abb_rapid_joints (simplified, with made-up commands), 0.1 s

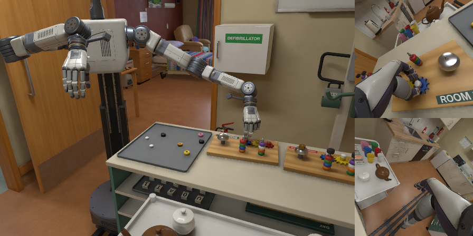R joints 88 13 -76 86 -128 90 -112, 624 21 388, 0 0 -100, 100 0 0, 96, tips 15 -12 123, 21 106 124, 4 106 125, -13 107 122, -28 104 102. L joints 16 58 2 38 91 -60 -69, 448 705 71, 0 0 -100, -98 20 0, 23, tips 15 -28 124, 24 -66 125, 7 -66 125, -10 -41 64, -22 -39 59. Torso joints 854. Base. Camera 1531 250 640, -92 10 -39, 11 99 -2
T_ROB_R: MoveAbsJ [88.3,13.4,-76.0,86.0,-127.6,90.3,-112.3], v10, fine, tool0;
T_ROB_R: g_MoveTo 96.0;
T_ROB_R: Set_thumb [14.9,-12.0,123.1];
T_ROB_R: Set_index [21.1,105.6,124.2];
T_ROB_R: Set_middle [3.9,106.3,125.3];
T_ROB_R: Set_ring [-12.5,106.7,121.6];
T_ROB_R: Set_little [-28.1,104.4,102.2];
T_ROB_L: MoveAbsJ [15.5,57.9,2.4,38.1,90.7,-59.7,-68.8], v10, fine, tool0;
T_ROB_L: g_MoveTo 23.4;
T_ROB_L: Set_thumb [15.1,-27.8,124.1];
T_ROB_L: Set_index [24.1,-66.0,125.3];
T_ROB_L: Set_middle [6.5,-66.3,124.7];
T_ROB_L: Set_ring [-9.8,-41.4,64.2];
T_ROB_L: Set_little [-21.7,-39.4,58.7];
Set_torso [853.8];
Set_base [0.0,0.0,0.0];

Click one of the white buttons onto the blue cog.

T_ROB_L: MoveAbsJ [15.4,58.3,2.5,39.0,90.5,-60.0,-67.8], v60, fine, tool0;
T_ROB_L: g_MoveTo 23.6;
T_ROB_L: Set_thumb [15.2,-27.6,124.2];
T_ROB_L: Set_index [24.1,-65.4,125.3];
T_ROB_L: Set_middle [6.5,-65.8,124.9];
T_ROB_L: Set_ring [-9.9,-40.4,65.2];
T_ROB_L: Set_little [-21.5,-39.4,58.8];
